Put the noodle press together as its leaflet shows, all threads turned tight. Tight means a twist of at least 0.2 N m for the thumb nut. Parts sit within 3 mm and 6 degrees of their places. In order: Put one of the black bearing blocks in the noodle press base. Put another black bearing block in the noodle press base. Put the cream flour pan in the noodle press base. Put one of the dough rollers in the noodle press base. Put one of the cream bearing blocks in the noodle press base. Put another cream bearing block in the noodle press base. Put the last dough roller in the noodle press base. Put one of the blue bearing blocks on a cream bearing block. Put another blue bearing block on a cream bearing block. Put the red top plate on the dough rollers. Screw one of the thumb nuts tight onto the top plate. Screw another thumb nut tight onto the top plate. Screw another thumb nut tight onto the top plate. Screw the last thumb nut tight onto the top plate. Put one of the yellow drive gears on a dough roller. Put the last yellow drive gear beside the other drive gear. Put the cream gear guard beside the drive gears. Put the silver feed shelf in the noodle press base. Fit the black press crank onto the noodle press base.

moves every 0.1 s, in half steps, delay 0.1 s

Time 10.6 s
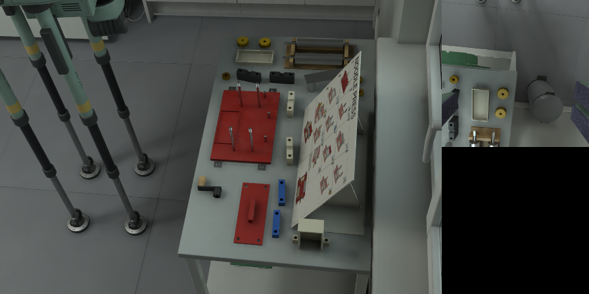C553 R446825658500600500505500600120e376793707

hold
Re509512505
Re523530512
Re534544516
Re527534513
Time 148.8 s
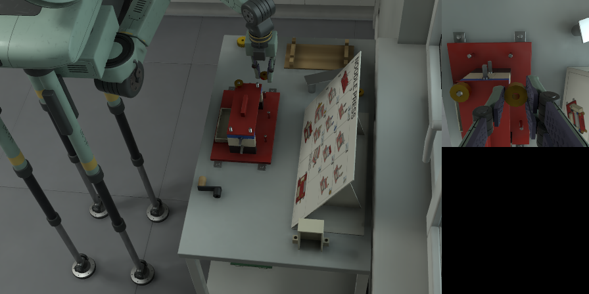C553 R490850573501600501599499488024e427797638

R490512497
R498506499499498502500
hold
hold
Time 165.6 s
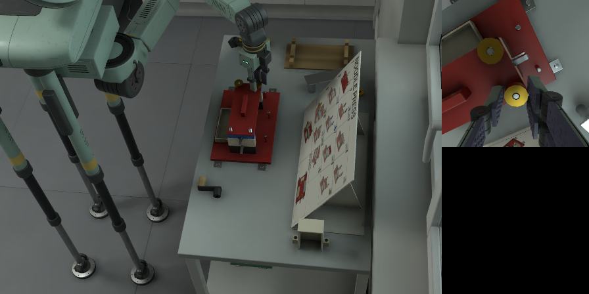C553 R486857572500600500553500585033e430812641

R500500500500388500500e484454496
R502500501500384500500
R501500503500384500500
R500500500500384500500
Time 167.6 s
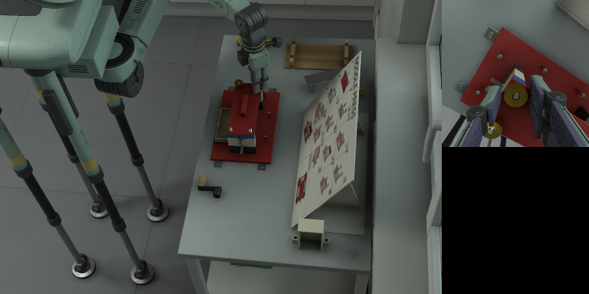C553 R486857572500600500551500414033e426800640

R500500500500382500500e501496498
R501500498500384500500e503502499
R501500498500382500500e499496497
R500500500500390500482
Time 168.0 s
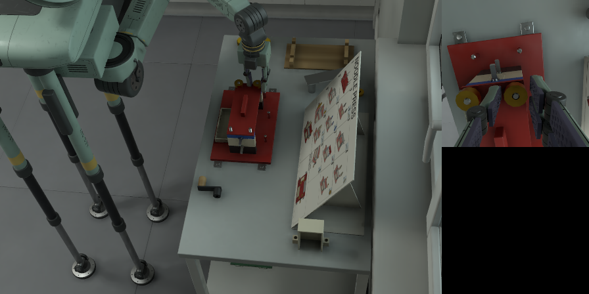C553 R486857572500600500600500493033e426799639

R500498500500426500500
R500498500500476500500
R500500500500542500500e510524507
R500500500500592500500
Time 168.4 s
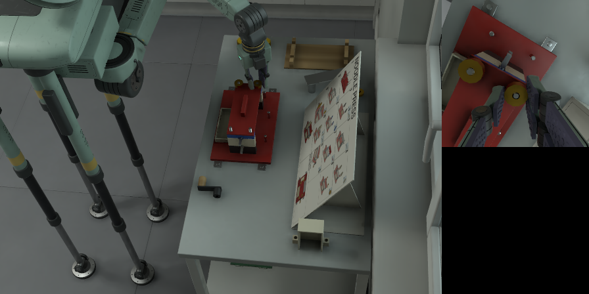C553 R486857572500600500595500532025e425798639

R500500500500614500500
R500500500500618500500
R500500500500618500500e517550507
R500500500500618500500
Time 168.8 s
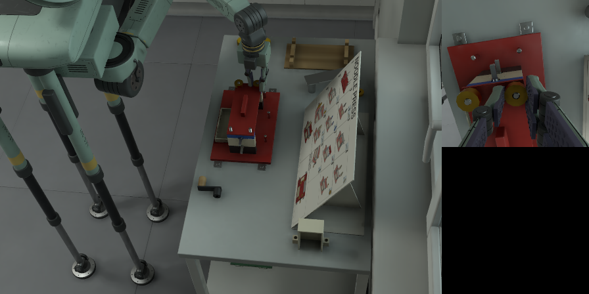C553 R486857572500600500587500450024e428808641

R502500501500618500500e506518501
R502500501500618500500e503504499
R502500501500618500500e503502499
R502500501500616500500e501498498
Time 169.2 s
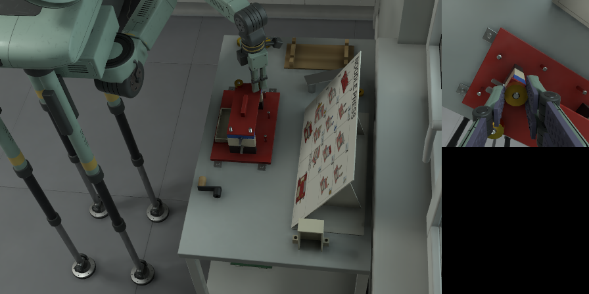C553 R486857572500600500515500401024e429811641

R503500499500618500500e502494496
R503500499500620500500e502494496
R501500498500618500500e505506498
R501500498500618500500e500498500
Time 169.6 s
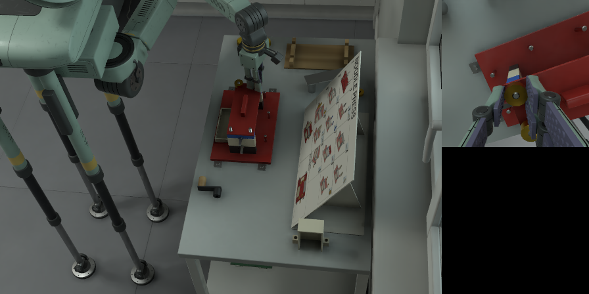C553 R486857573500600500433500426024e430811641

R501500498500616500500
R501502498500618500500e501496498
R501500498500616500500e501496498
R501502498500616500500e500500500
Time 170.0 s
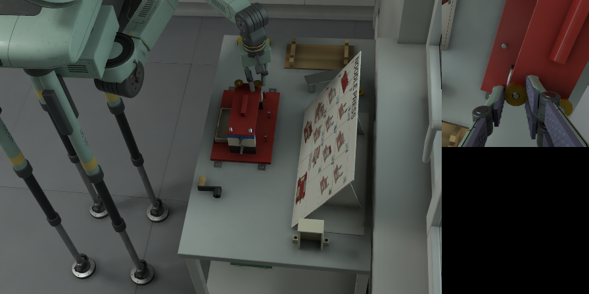C553 R486857573500600500400500494024e430811641

R501502498500618500500e500500500
R501502498500620500500e503504499
R499502497500618500500e500500500
R499502497500618500500e502506501
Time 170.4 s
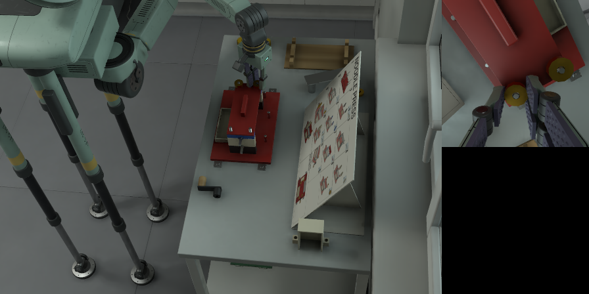C553 R486857572500600500439500580024e430811641

R498502499500620500500e498494499
R498500499500618500500
R498500499500618500500e509524500
R498500499500612500500
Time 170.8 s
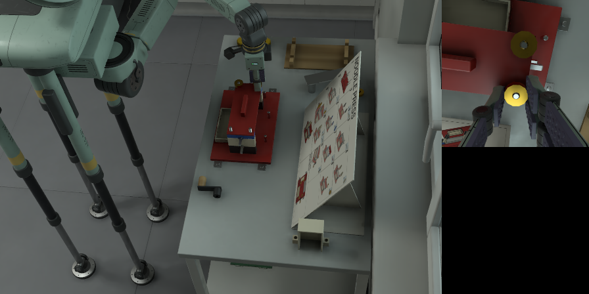C553 R486857572501600500523500597024e430813641

R500500500500572500500
hold
R500500500
hold
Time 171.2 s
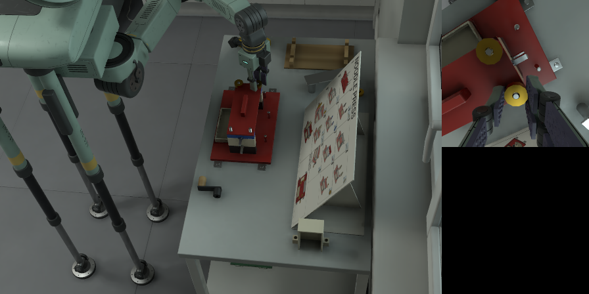C553 R486857572500600500562500579024e431816641

R500500500500500500510
R500500500500500500509
hold
hold
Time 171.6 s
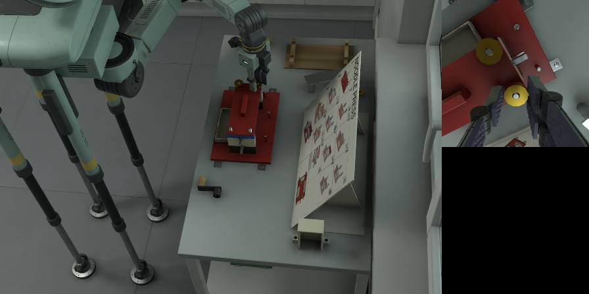C553 R486857572500600500562500579034e432816641

R500500500500492500500
R500500500500454500500
R500500500500414500500
R500500500500396500500
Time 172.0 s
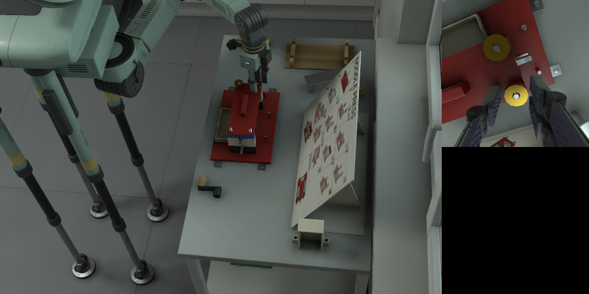C553 R486857572501600500541500591033e431815641

R500500500499392502500e487458495
R502500501499394502500
R502500501500394500500
R502500501500392500500
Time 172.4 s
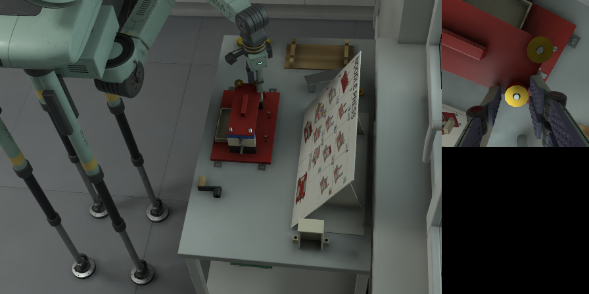C553 R486858572500600500463500593033e429807641

R499500502500394500500
R499500502500390500500e492482498
R500500500500390500500e494488499
R500500500500390500500e502506501
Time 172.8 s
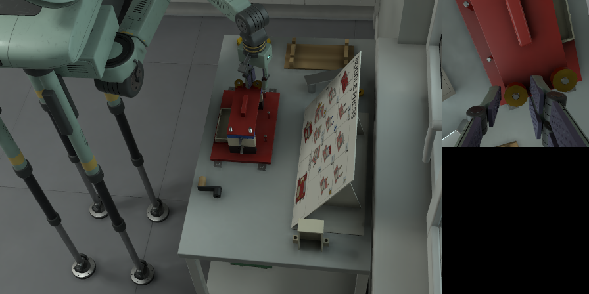C553 R486858572500600500404500527033e426799639

R499498502501392498500e497502501
R499500502501392498500e500510504
R499500502500394500500
R500500500500390500500e502504501
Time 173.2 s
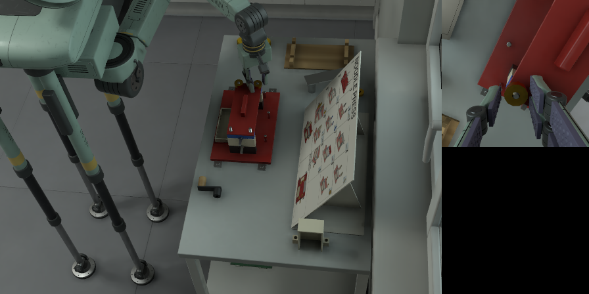C553 R486858573500600500410500457033e426800640

R500500500500392500500e500500500
R498500499498392499500e497500501
R498500499500400500482e499500502
R500500500500438500500
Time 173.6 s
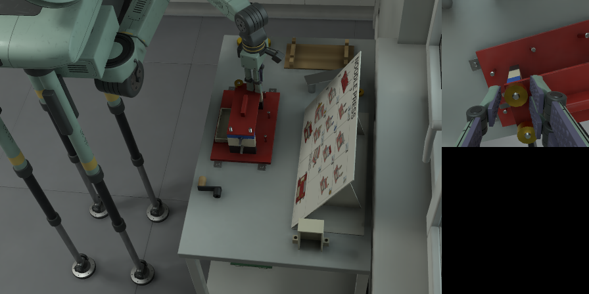C553 R486857572500600500476500403033e426800640

R500500500500476500500
R500500500
hold
hold
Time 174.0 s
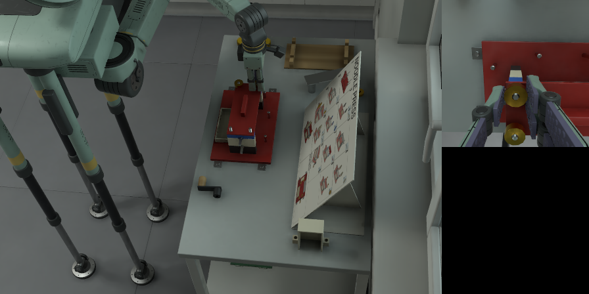C553 R486858572500600500486500401025e425800640

hold
hold
R500500500500508500500
R500500500500544500500
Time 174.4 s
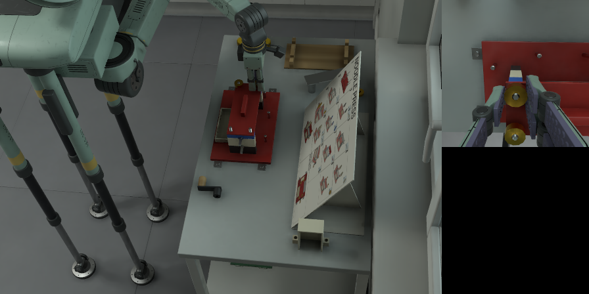C553 R486858572500600500484500401024e426800640

R500500500500584500500
R500500500500604500500
R500500500500608500500
R500500500500606500500
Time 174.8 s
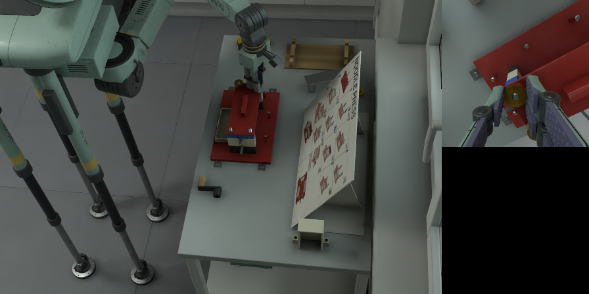C553 R486858572500600500423500436024e428808641

R500500500500604500500
R500500500500606500500e503506499
R500500500500608500500
R500500500500608500500e496490500
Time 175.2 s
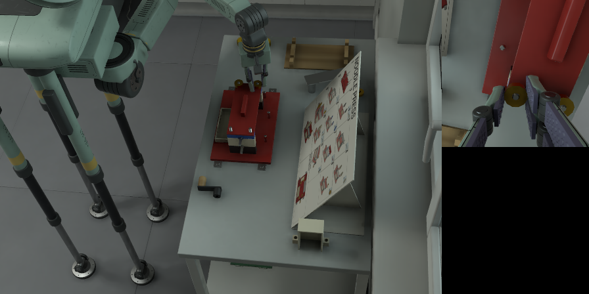C553 R486858572500600500400500510024e430812641

R500500500500606500500
R500500500500606500500e505506498
R501498498500608500500e501494498
R501498498500606500500
